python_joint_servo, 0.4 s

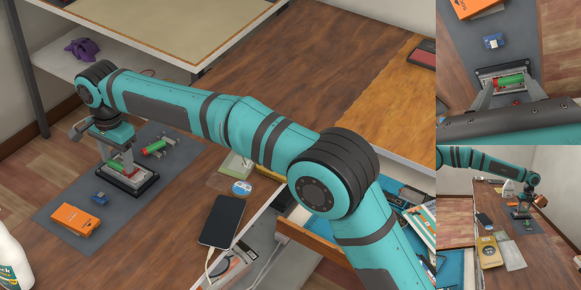R joints -30 34 68 0 81 88, 842 455 814, -5 -3 -100, 85 53 -6, 64. Camera -148 598 1772, 68 -27 -68, -38 -92 -1
arm.servo_j([-0.527, 0.585, 1.191, 0.003, 1.416, 1.542])
arm.gripper.move(0.064)

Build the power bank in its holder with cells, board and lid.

arm.servo_j([-0.529, 0.564, 1.230, -0.005, 1.350, 1.545])
arm.gripper.move(0.050)
